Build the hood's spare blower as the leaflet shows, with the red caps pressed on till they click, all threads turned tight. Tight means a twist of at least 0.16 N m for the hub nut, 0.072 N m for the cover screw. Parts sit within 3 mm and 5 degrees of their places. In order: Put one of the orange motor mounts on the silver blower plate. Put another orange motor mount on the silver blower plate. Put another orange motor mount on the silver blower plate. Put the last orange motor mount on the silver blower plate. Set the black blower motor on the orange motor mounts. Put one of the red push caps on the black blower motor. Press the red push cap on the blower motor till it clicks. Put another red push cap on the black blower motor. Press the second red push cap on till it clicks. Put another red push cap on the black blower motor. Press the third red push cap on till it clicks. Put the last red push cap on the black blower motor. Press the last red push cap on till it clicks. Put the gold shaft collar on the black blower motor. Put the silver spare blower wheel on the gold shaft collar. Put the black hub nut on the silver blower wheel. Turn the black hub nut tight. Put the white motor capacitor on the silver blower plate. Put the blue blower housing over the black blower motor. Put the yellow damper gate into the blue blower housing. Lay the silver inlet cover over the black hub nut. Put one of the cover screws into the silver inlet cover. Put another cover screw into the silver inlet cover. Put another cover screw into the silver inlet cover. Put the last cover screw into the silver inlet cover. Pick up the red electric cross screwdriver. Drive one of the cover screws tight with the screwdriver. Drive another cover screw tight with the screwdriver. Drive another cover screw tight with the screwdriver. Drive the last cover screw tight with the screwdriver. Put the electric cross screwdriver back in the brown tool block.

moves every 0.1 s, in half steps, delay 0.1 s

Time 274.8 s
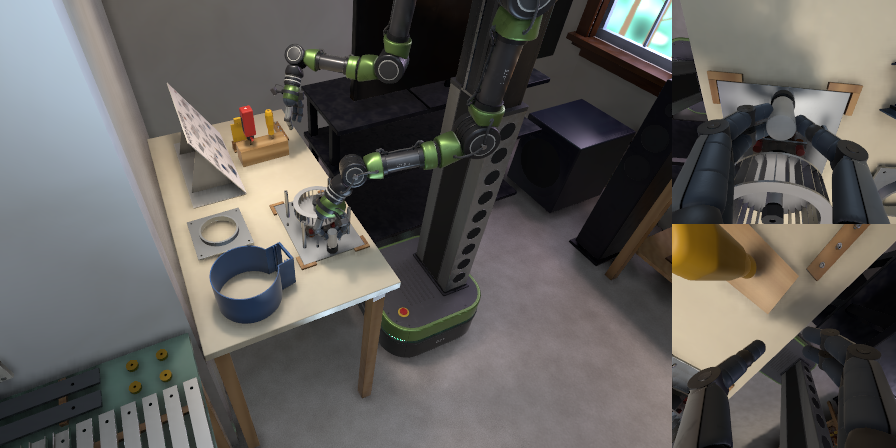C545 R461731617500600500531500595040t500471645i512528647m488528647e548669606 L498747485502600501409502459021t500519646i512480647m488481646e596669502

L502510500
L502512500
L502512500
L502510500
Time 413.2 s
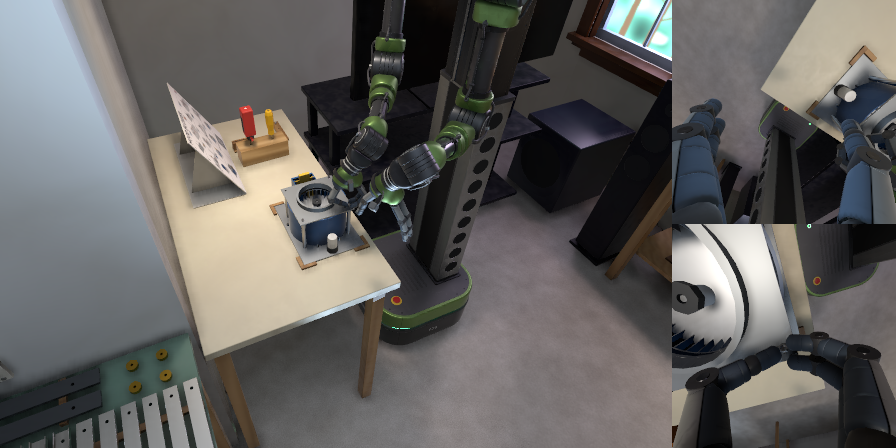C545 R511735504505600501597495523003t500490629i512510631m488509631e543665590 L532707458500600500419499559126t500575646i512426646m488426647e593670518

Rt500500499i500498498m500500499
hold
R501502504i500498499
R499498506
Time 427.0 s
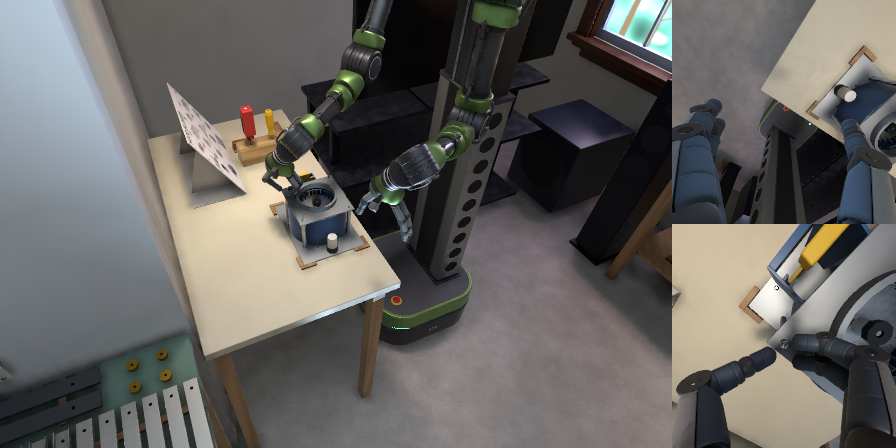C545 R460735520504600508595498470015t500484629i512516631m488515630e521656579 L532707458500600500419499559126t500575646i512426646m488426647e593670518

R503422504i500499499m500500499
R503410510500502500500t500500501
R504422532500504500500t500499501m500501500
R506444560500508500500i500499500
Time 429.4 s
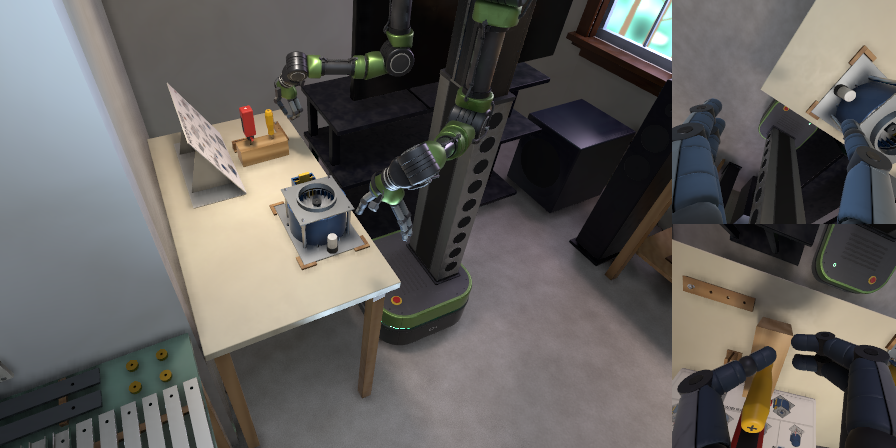C545 R455728622502600502573500431014t500484629i512515631m488515630e553669620 L532707458499600500419499559126t500575646i512426646m488426647e593670518

R442568623498520502500
R442566623498520502500
R440566623498518502500
R442566621500518502500
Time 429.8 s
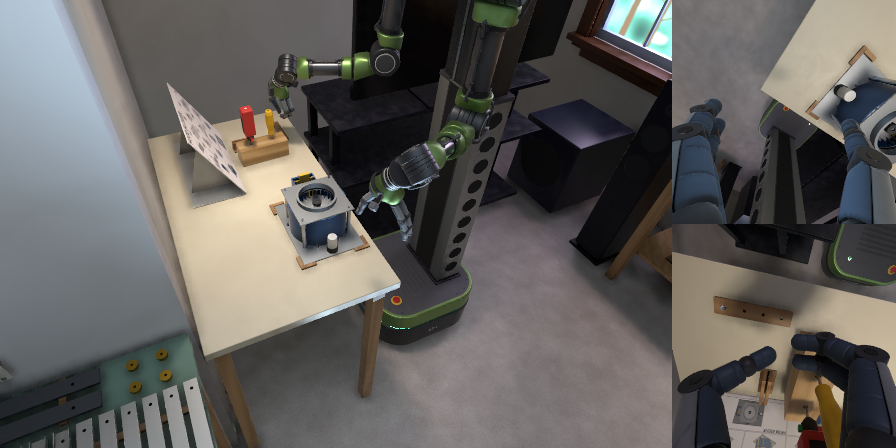C545 R446739642501600501565500424014t500484629i512515631m488515630e542669620 L532707458499600500419499559126t500575646i512426646m488426647e593670518

R446572610500516502500
R456574593500514502500
R470568563
R482554535
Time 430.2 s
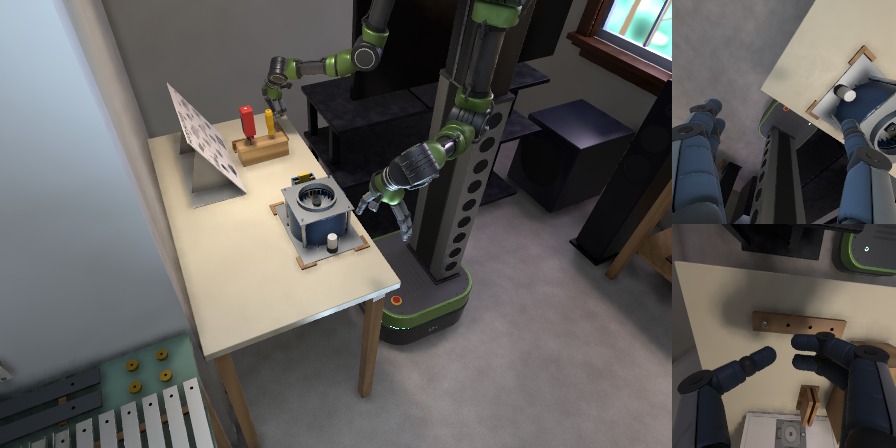C545 R437750659501600500558499418014t500484629i512515631m488515630e527667625 L532707458500600500419499559126t500575646i512426646m488426647e593670518

R494534515500502502500
hold
hold
hold
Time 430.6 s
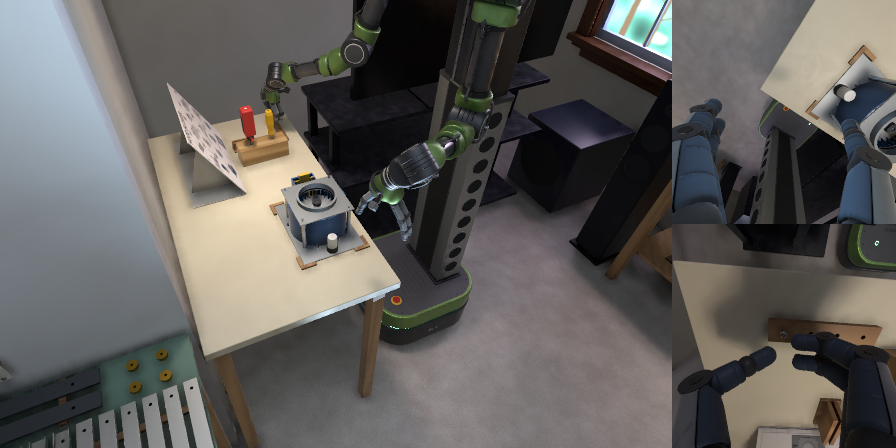C545 R435756664500600500556500417014t500484629i512515631m488515630e520665628 L532707458500600500419500559126t500575646i512426646m488426647e593670518

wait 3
R502502498
hold
R502502498
hold
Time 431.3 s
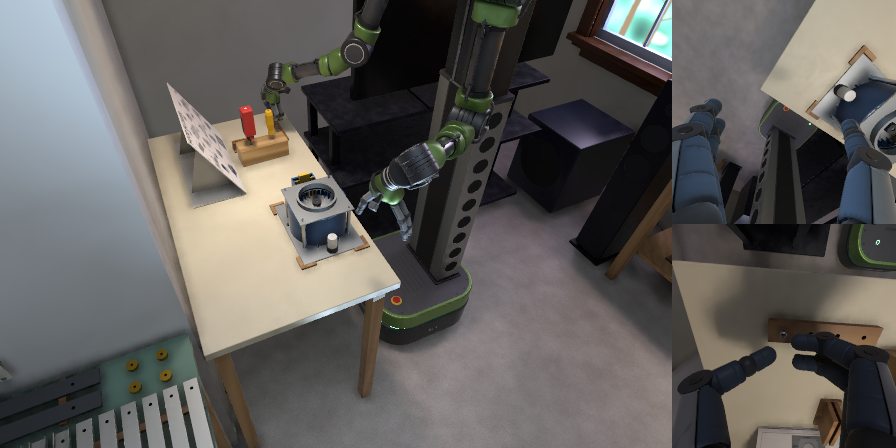C545 R435757664500600500556500417014t500484629i512515631m488515630e520665627 L532707458500600500419500559126t500575646i512426646m488426647e593670518

hold
R500512500498500498500
R500524498496500497500
R500534498493500495500
R500536500493500495500
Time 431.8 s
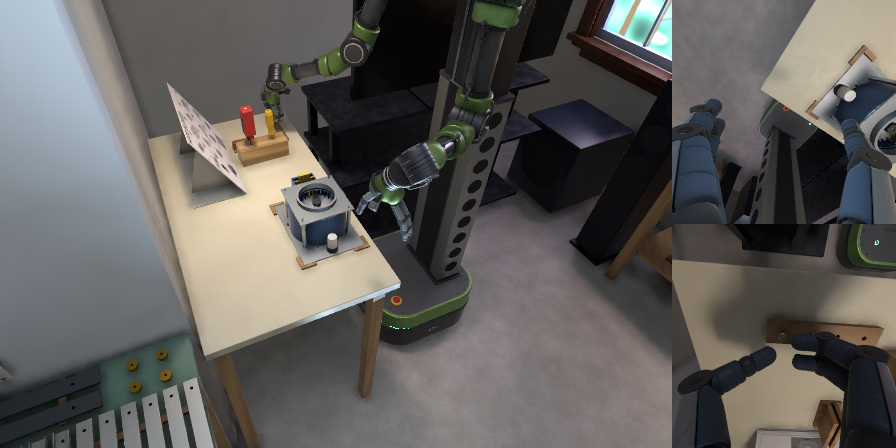C545 R435758663501600499556499417014t500484629i512515631m488515630e519664628 L532707458500600500419500559126t500575646i512426646m488426647e593670518

R500534500
R502528500
R502518500
R502510500
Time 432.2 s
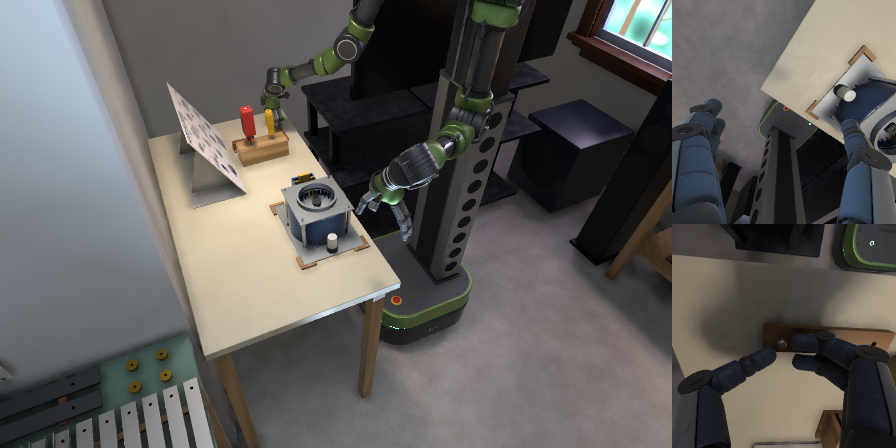C545 R435763663503600496556495417014t500484629i512515631m488515630e514662630 L532707458500600500419500559126t500575646i512426646m488426647e593670518

hold
hold
Rt500499501
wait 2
Rt500504501i500495500m500495500
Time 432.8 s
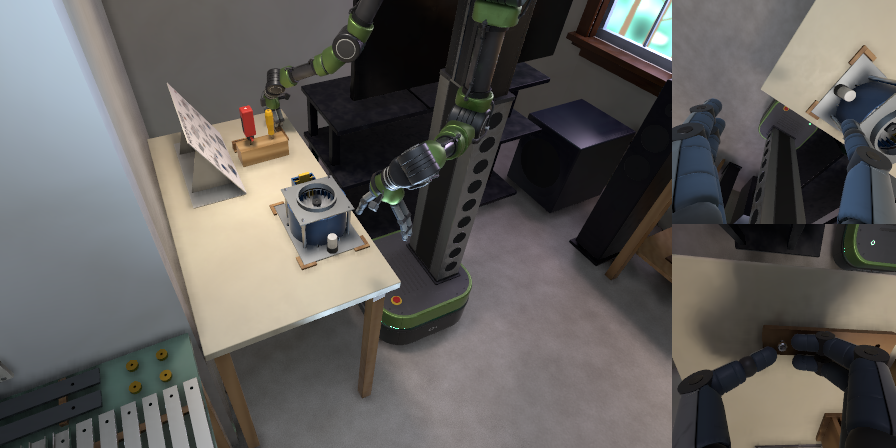C545 R435764663503600496556495417014t500484629i512515631m488515630e513662630 L532707458500600500419500559126t500575646i512426646m488426647e593670518

hold
Rt500504501i500495500m500495500
Rt500504501i500495500m500495500
Rt500504500i500495500m500495500
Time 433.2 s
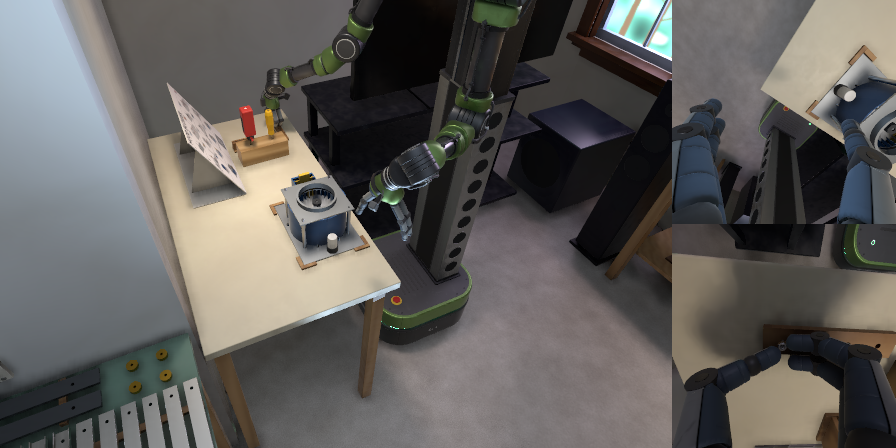C545 R435764663503600496556495417005t500489629i512511631m488510630e513662630 L532707458500600500419500559126t500575646i512426646m488426647e593670518

Rt500499500i500500499m500495500
Rt500500499i500499499m500500499
Rm500502500
Rt500501500m500502500
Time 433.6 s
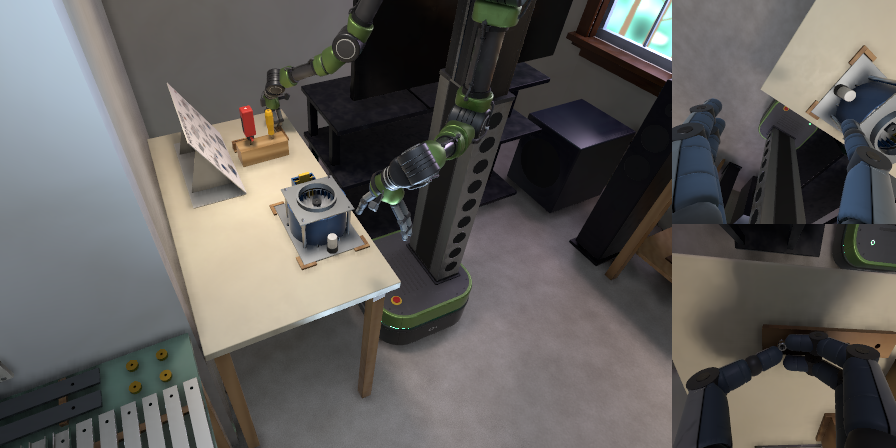C545 R435764663503600496556495417001t500490628i512510631m488506630e513662630 L532707458500600500419500559126t500575646i512426646m488426647e593670518

hold
hold
R502504502
hold
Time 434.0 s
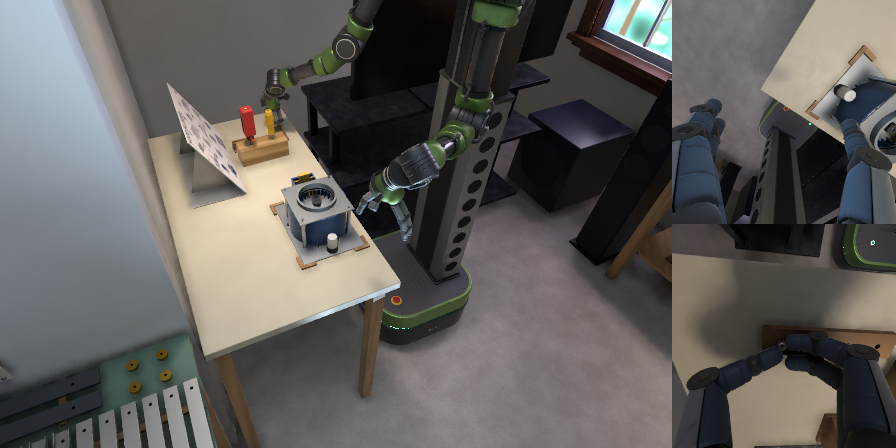C545 R435764663503600496556495417001t500490628i512510631m488508630e513662630 L532707458500600500419500559126t500575646i512426646m488426647e593670518

R502506500
R502506500
hold
R502504500
R502500500
R502498500
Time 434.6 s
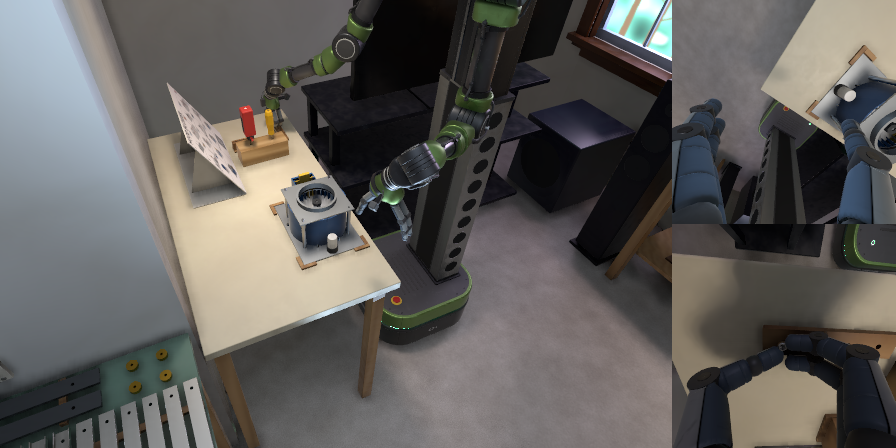C545 R435764663503600496556495417001t500491628i512510631m488508630e513662630 L532707458500600500419499559126t500575646i512426646m488426647e593670518

R502494500
R502492500
hold
hold
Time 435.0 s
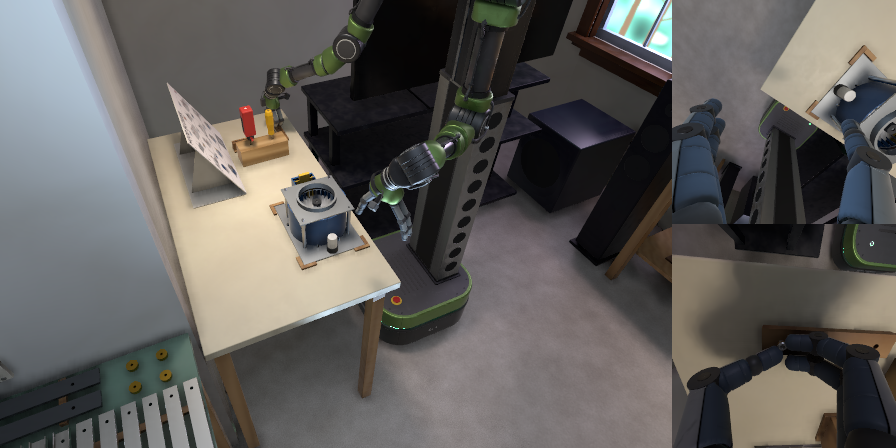C545 R435763663503600496556495417002t500490629i512510631m488508630e514662630 L532707458500600500419500559126t500575646i512426646m488426647e593670518

hold
hold
R500490502
R500478502t500500501i500497499
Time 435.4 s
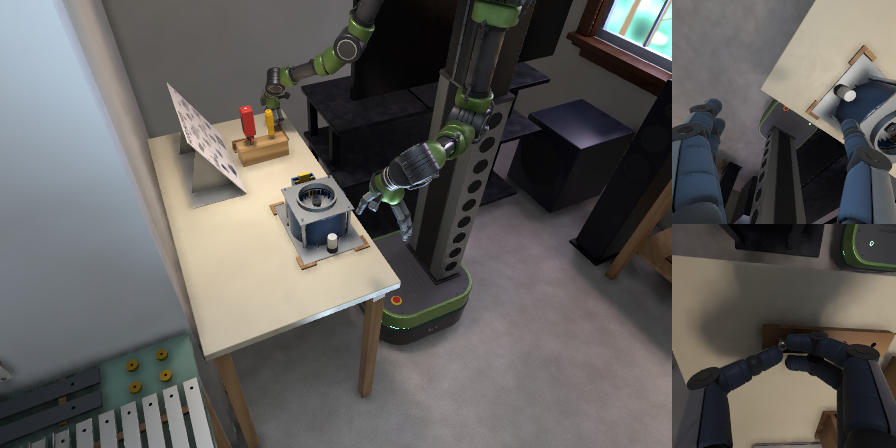C545 R435763663503600496556495417002t500490629i512510631m488508630e514662630 L532707458500600500419500559126t500575646i512426646m488426647e593670518

R502460500
R504450497
R509436489500498500500
R515430474500494500500
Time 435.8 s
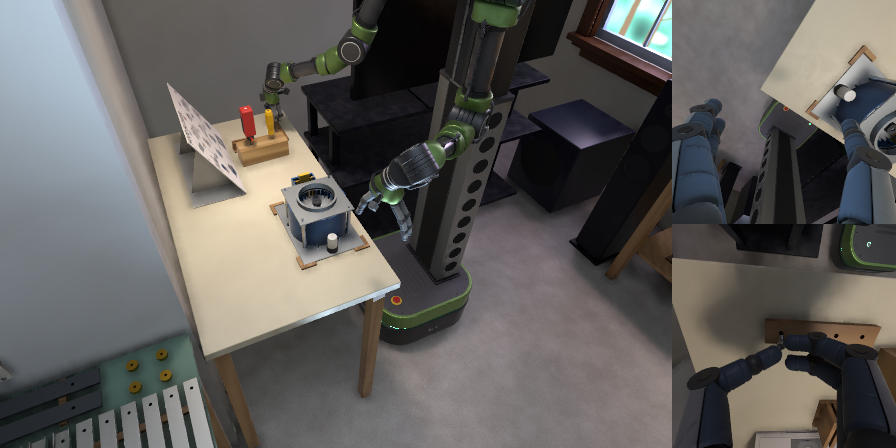C545 R435757663503600496556495417002t500489630i512509631m488508630e518664629 L532707458500600500419500559126t500575646i512426646m488426647e593670518

R527426446500486500500
R540426420502480500500
R549424401502474500500
R556424390502472500500
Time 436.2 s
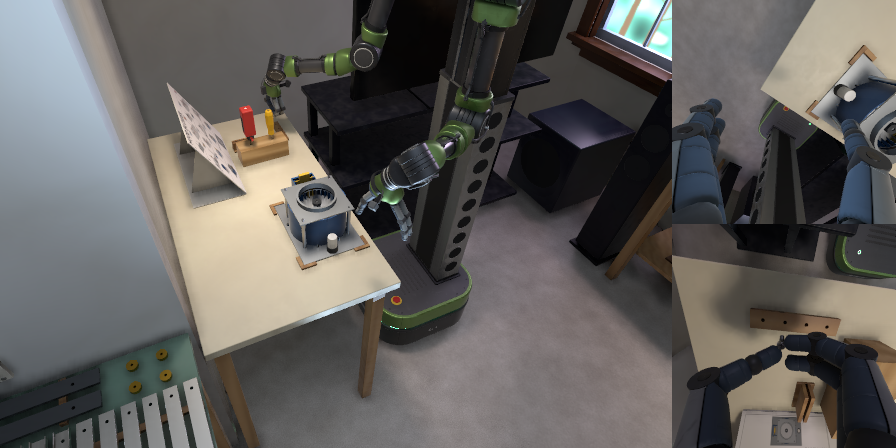C545 R439745655503600497561496421002t500489630i512509631m488508630e528667624 L532707458500600500419500559126t500575646i512426646m488426647e593670518

R557424385500472500500t500502499i500499500
R557426385500472500500
R557426385500472500500
R557426387502470500500
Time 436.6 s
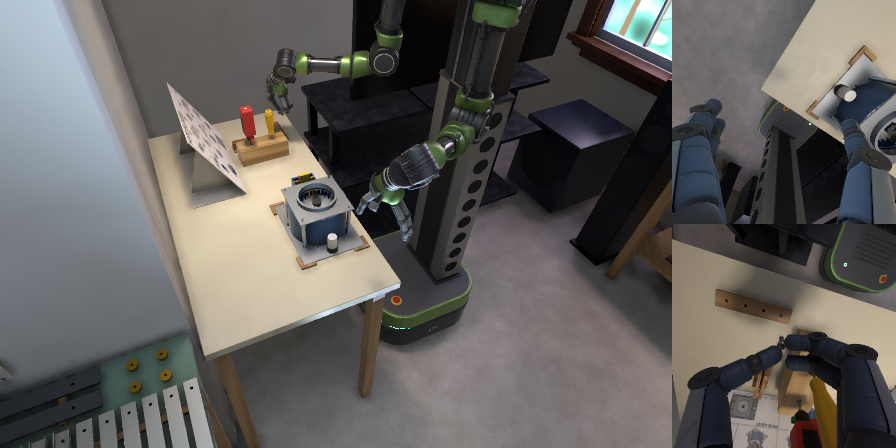C545 R447733637503600499573497431002t500490630i512509631m488508630e543669620 L532707458500600500419500559126t500575646i512426646m488426647e593670518

R557426385502470498500
R555426386500472498500
R555426386500472498500
R555426388500472498500
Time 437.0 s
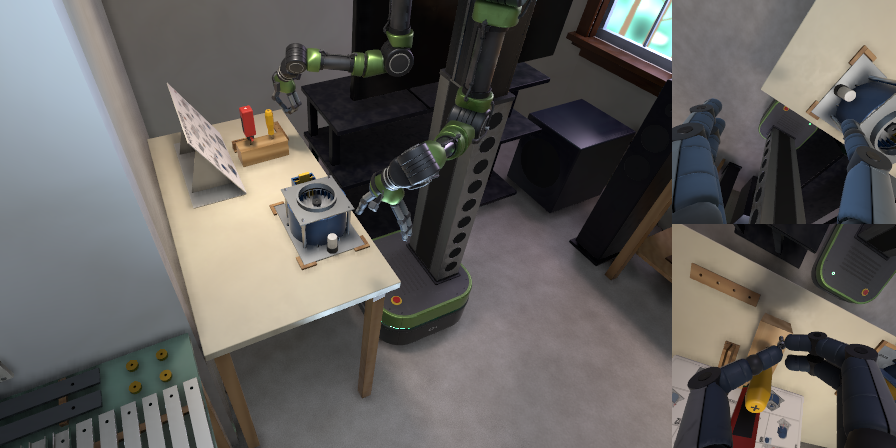C545 R456721619503600501582497444002t500490630i512509631m488508630e553669620 L532707458500600500419500559126t500575646i512426646m488426647e593670518

R557428387500470498500
R557428385500470498500
R557432383500470498500
R557438381500470498500
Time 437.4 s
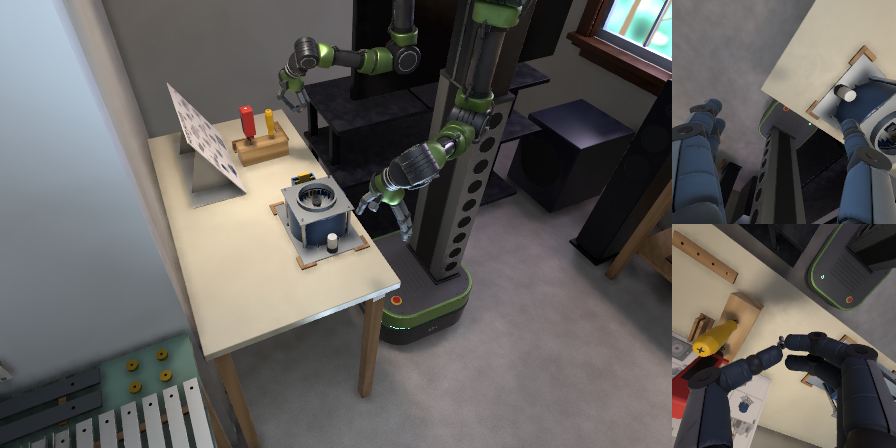C545 R465709601504600502590497457002t500490630i512509631m488508630e558669622 L532707458500600500419500559126t500575646i512426646m488426647e593670518

R560452377502470498500
R562466373502470498500
R563486368502468498500
R563502366499468496500
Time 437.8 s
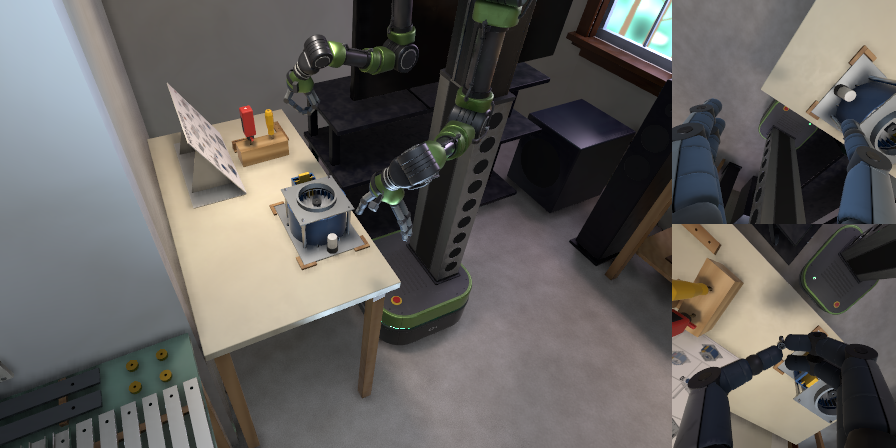C545 R474701582504600504596497473002t500490630i512509631m488508630e556669625 L532707458500600500419500559126t500575646i512426646m488426647e593670518

R563520368499468496500
R563532370499468496500
R561540371499468496500
R561546371499468496500
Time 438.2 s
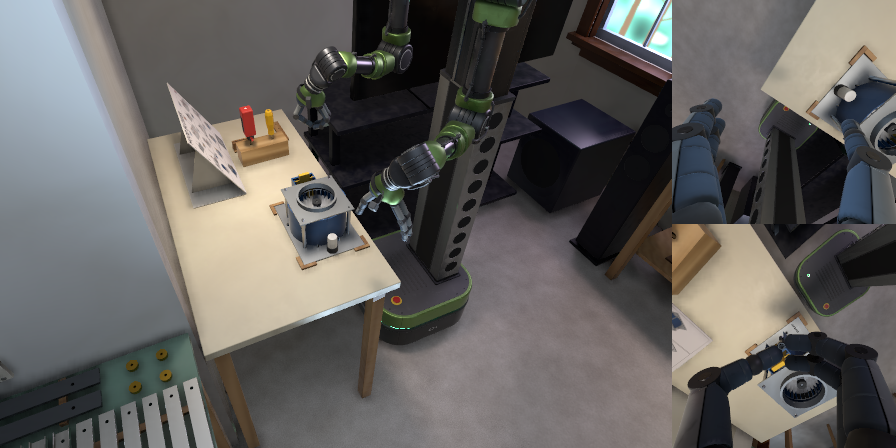C545 R484703562505600506599496490002t500490630i512509631m488508630e552669623 L532707458500600500419500559126t500575646i512426646m488426647e593670518

R561546371499468496500
R561546371499468496500
R563546372499468496500
R563546372500468498500
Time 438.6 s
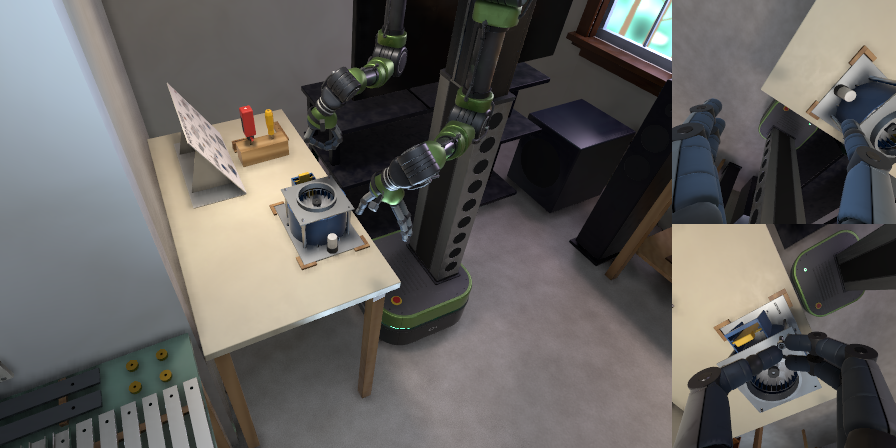C545 R493710542506600507600494507002t500490630i512509631m488508630e547669616 L532707458500600500419500559126t500575646i512426646m488426647e593670518

R563546372500468498500
R562544373499468496500
R562544373499468496500
R560546377499470496500
